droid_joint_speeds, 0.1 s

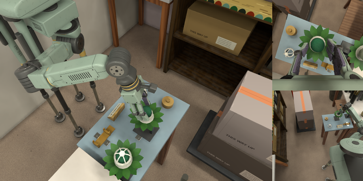R joints 69 108 -69 91 -74 90 10, 767 -152 1010, 33 10 -94, 30 -95 0, 58. Torso joints 564. Base. Camera 960 -496 1669, -33 49 -81, 84 54 -1

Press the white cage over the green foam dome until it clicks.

[-0.09, 0.23, 0.14, -0.20, 0.20, 0.22, 0.07, 0.52, -0.001, 0.000, 0.000, 0.00]
